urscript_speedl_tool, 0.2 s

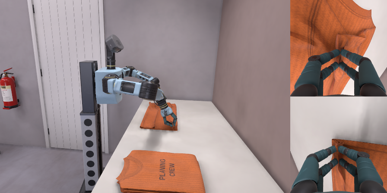R 202 508 1220, 45 89 -5, -89 46 9, 0, tips 18 -11 129, 19 5 127, -19 8 128, -19 -8 129. L 171 488 1702, 36 93 12, 88 -38 28, 0, tips 18 11 129, 19 -4 127, -19 -7 128, -19 9 128. Base. Camera 544, 0 24 97, 100 -1 0

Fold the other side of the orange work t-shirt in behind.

speedl(in_tool([0.003, 0.008, 0.003, 0.09, 0.02, 0.03]), a=5) # right
rq_move(255) # right
set_thumb([0.000, 0.000, 0.000]) # right
set_index([0.000, 0.000, 0.000]) # right
set_middle([0.000, 0.000, 0.000]) # right
set_ring([0.000, 0.000, 0.000]) # right
speedl(in_tool([0.003, -0.023, 0.023, -0.11, 0.05, -0.08]), a=5) # left
rq_move(255) # left
set_thumb([0.000, 0.000, 0.000]) # left
set_index([0.000, 0.000, 0.000]) # left
set_middle([0.000, 0.000, 0.000]) # left
set_ring([0.000, 0.000, 0.000]) # left
set_base([0.000, 0.000, 0.00])
